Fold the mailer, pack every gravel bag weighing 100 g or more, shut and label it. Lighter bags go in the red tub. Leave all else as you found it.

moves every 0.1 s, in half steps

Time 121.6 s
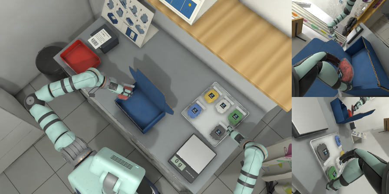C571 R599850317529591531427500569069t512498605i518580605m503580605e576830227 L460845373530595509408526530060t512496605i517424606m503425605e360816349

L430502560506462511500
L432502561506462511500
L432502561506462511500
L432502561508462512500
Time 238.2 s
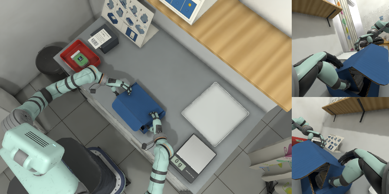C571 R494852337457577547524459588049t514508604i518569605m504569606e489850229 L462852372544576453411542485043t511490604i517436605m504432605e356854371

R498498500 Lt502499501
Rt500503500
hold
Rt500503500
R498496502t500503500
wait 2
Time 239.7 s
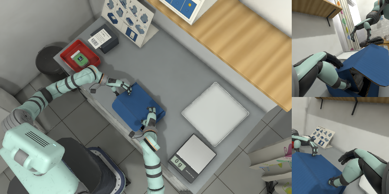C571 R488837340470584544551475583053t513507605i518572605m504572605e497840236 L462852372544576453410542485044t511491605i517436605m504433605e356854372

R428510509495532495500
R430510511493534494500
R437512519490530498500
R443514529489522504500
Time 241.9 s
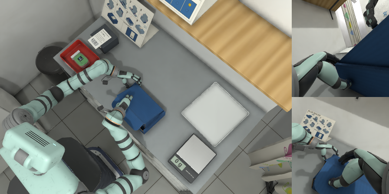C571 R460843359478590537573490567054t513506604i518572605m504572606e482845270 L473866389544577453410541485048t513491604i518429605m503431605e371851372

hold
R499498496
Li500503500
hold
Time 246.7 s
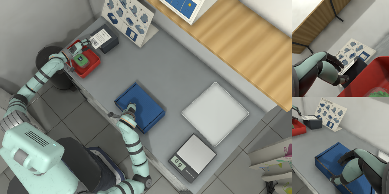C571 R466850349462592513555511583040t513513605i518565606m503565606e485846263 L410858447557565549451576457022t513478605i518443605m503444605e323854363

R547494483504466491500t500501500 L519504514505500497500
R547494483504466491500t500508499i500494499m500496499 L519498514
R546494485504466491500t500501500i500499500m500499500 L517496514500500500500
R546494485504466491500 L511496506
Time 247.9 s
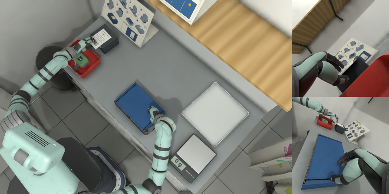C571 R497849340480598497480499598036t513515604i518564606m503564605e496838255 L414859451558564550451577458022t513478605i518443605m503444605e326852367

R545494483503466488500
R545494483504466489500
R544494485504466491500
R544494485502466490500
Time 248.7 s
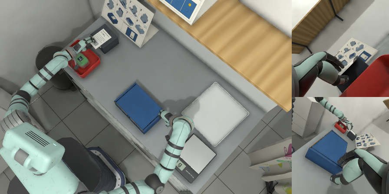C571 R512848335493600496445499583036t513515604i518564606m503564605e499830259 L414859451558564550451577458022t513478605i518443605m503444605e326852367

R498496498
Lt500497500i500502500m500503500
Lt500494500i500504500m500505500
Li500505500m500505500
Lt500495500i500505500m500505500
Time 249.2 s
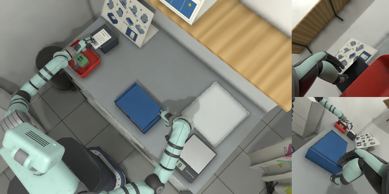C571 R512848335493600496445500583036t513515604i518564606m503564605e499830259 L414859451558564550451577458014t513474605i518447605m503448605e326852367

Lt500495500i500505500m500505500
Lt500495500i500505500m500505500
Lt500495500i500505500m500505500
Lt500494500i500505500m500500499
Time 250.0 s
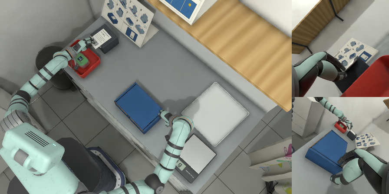C571 R512848335493600496445500583036t513515604i518564606m503564605e499830259 L414858451558564550451577458004t513468605i518453605m503452605e326852367

hold
Lt501493498i499505498
Lt501492498
L500496498
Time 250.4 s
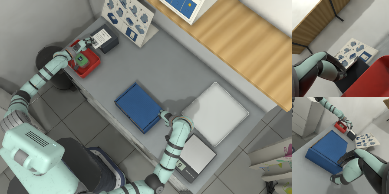C571 R512848335493600496445500583036t513515604i518564606m503564605e499830259 L414858451558564550451577459002t513467604i517453605m503452605e326852367

L502482500
L505464503t501494498m500505498
L509452506t500495498i500505498
L509444506502500498500i500505498
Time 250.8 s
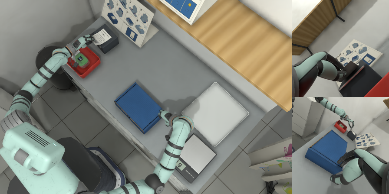C571 R512848335493600496445500583036t513515604i518564606m503564605e499830259 L416851452558564550451577458000t513464604i517455605m503454605e329852368

L509436504505500495500
L509430498506500493500
L509430475506500493500
L517434450505500495500e538534476
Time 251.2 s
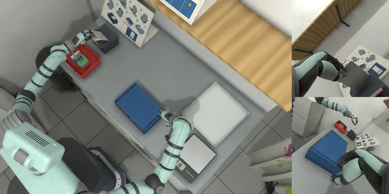C571 R512848335493600496445500583036t513515604i518564606m503564605e499830259 L418836449561560552454580461000t513465604i518455604m503455605e332853369

L534460430503498497500
L549486416503498497500
L556496412
L556498410
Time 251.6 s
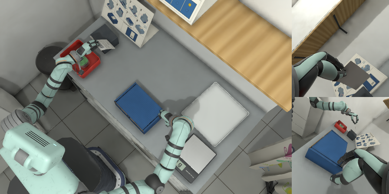C571 R512848335493600496445500583036t513515604i518564606m503564605e499830259 L429833431561558554456582462000t513465604i518455604m503455605e345864357

L556498410500498498500
L556498412
L556500412502500498500e538516447
L556500412502500498500e519510461
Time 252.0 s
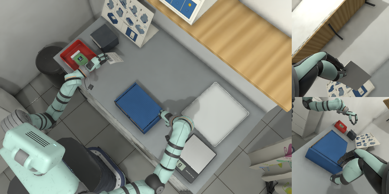C571 R512848335493600496445499583036t513515604i518564606m503564605e499830259 L441834412561556556458583462000t513465604i518455604m503455605e357870343

L554500411e520508465
L554500411e521506468
L556500412502500498500e523504470
L556500412502498498500e522502474
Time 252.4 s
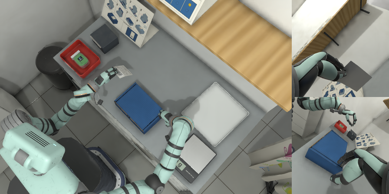C571 R512848335493600496445500583036t513515604i518564606m503564605e499830259 L452834395561555556459583463000t513465604i518455604m503455605e362872334

L554500413e523498480
L554498413e526496485
L554500413500500498500e528496492
L554500413e531494500
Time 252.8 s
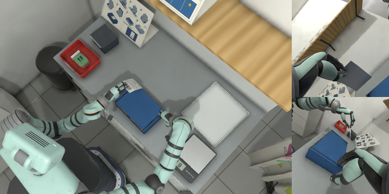C571 R512848335493600496445499583036t513515604i518564606m503564605e499830259 L466835373561555558460584463000t513465604i518455604m503455605e368871330

L556500412502500498500e537490508
L556500412e543486511
L554500413500500498500e550484513
L548498420e550482513
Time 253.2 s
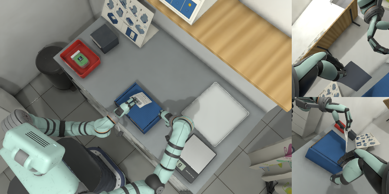C571 R512848335493600496445499583036t513515604i518564606m503564605e499830259 L478835354561553559462585463000t513465604i518455604m503455605e377869331

L529498451500500500500e535486508
hold
L496496499
L496496501
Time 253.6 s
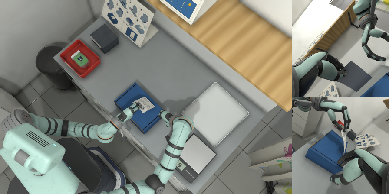C571 R512848335493600496445499583036t513515604i518564606m503564605e499830259 L481835350561553559462585463000t513465604i518455604m503455605e381867332

hold
hold
L496498501t499495499i500504499m501503499
L495498503
hold
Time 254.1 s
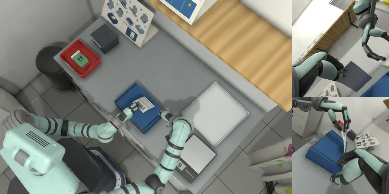C571 R512848335493600496445499583036t513515604i518564606m503564605e499830259 L481835350561553559461585463000t513465604i518455605m504455605e381867332

hold
hold
L495514503
L495532503502502500500
L492536498
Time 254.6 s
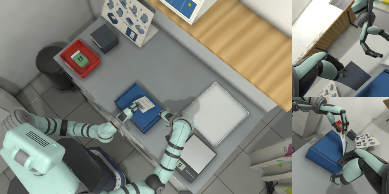C571 R512848335493600496445499583036t513515604i518564606m503564605e499830259 L481839350561553559461585464000t513465604i518455605m504455605e379868332

R492496507500498500500 L489534494
R472498537501492496500 L488532489
R450498569504488493500 L486532489
R437498585504484493500 L484532490e481506504
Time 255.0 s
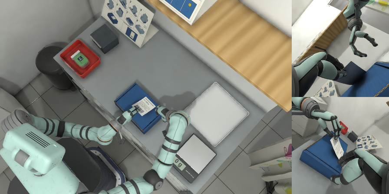C571 R507848343495600497441500580036t513515604i518564606m503564605e496829266 L479847348561553559461585465000t513465604i518455605m504455605e374870331

R437500585504484493500 L486534491e481504504
R438518579506488493500 L490534492
R443532565505492495500 L491530492
R463522537 L493518492
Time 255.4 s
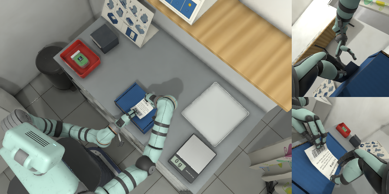C571 R494852360500600499433501574036t513515604i518564606m503564605e488827280 L476855347561553559461585464000t513465604i518455605m504455605e370871331

R488506510
L498498498
Lt500494497i499505498m500504498
hold
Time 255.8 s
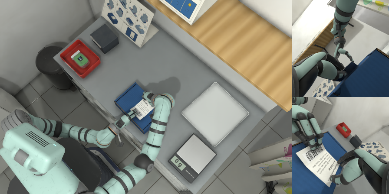C571 R493853362500600499433501574036t513515604i518564606m503564605e487827281 L476856347561553559461585464000t512465604i518455605m504455605e369871331

hold
L498496498
R496496499
L497494497
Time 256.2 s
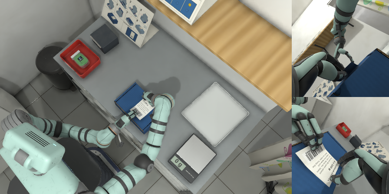C571 R493853362500600499433500574036t513515604i518564606m503564605e487827281 L476856347561553559461585464000t512465604i517456605m504456604e369871331

hold
hold
hold
R498506500 L498494498t500496499i500502499m500501499
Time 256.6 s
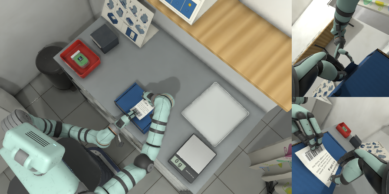C571 R493853362500600499433500574036t513515604i518564606m503564605e487827281 L476855346561553559461585464000t512465604i517456605m504456604e369871331

R498516500 L500492500t501500500i500501500m500501500
R498520500500498500500 L502492500t500501500i500499500m500499500
R498518500 L502492500t500502500i500498500m500498500
R490510492 L500492500t500502500i500497500m500497500
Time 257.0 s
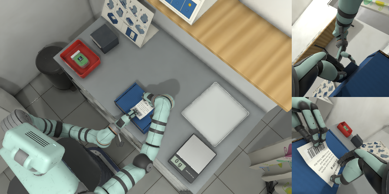C571 R493858362500600500432500574036t513515604i518563605m504563605e486828281 L476854347561553559461585464000t512467604i517455605m504455604e370871331

R481506482 L500492500t500503500i500496500m500496500
R476506476 Lt501510500i500491500m500491500
R477506475 L500496500t501515500i500489501m500489501
R477504475m500501500 Lt501515500
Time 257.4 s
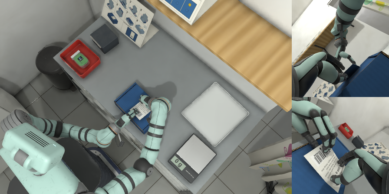C571 R489858358500600500432500574036t512515604i517563605m503563605e487833276 L477854347561553559461585464016t512475604i517447605m504447605e371871331

R475504474 Lt501512499
R475504474 Li500498500
R476502476
R485502486t501500500m500501501 Lt500502501
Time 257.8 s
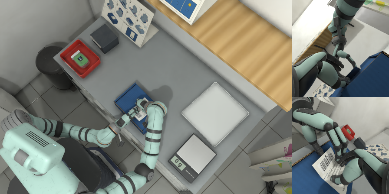C571 R484858354500600500432500574036t512515604i518563605m503563605e487838271 L477854347561553559461585464030t513484603i517442605m504442605e371871331

hold
Ri501501500 L498498500t500500501
R498502498 Lt500499501
L498498500
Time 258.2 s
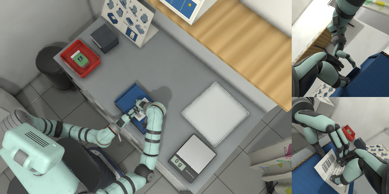C571 R483858353500600500432500574036t513515604i518564605m503563605e487838271 L477854347561553559461585464030t513484604i517442605m504442605e371871331

L495498497t500498501
Ri499500500 L491496492t500498500
Ri499499500m501501501 L488496489t500498500
L485494484t500498500
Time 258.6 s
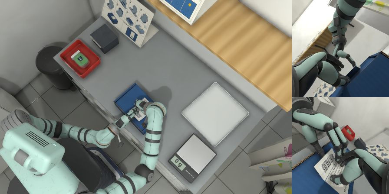C571 R483858353500600500432500574036t513515604i518564605m504563605e487838271 L475854346561553559461585464028t513482605i517442605m504442605e369871330

L483494484t500498500
L485494484
Rm500502501 L490494490
hold
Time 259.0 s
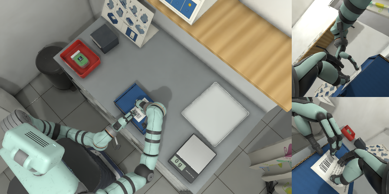C571 R483858353500600500432500574036t513515604i518563605m504563605e487838271 L472853343561553559461585464026t513480605i517442605m504442605e367872328

hold
hold
Rt499500500
hold
L500500500
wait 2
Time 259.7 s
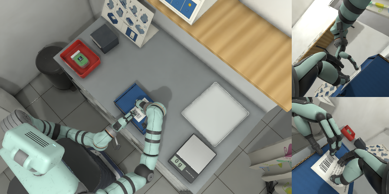C571 R483858353500600500432500574036t513515604i517563605m503563605e487838271 L473853343561553559461585464026t513480605i517442605m504442605e367872328

Rm500502502 L498496500
hold
L493496505498502500500t499501500i500498500m500498500
L463486529492508507500t499507500i500493500m500492500e467502530
R497504497 L431472555487512514500e441502553
